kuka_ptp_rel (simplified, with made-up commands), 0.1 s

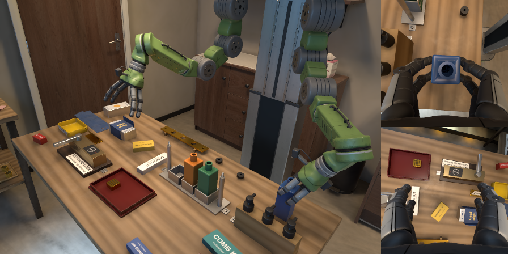R joints 8 -2 49 74 38 -115 111, 618 -271 1061, 47 -7 -88, 13 -98 14, 126, tips 18 -74 147, 18 74 147, -18 74 147, -18 -74 147. L joints 40 -8 63 35 77 -137 19, 428 355 919, 2 -50 -87, -100 -6 1, 45, tips 18 33 146, 18 -28 146, -18 -29 146, -18 31 146. Torso joints 821. Base. Camera 1131 599 1496, -63 -62 -47, -71 71 3

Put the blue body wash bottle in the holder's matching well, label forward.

L: PTP_REL {A1 0.00, A2 -0.88, A3 2.54, A4 -0.71, A5 1.29, A6 -1.62, A7 1.58}
L: GRIP(29.7)
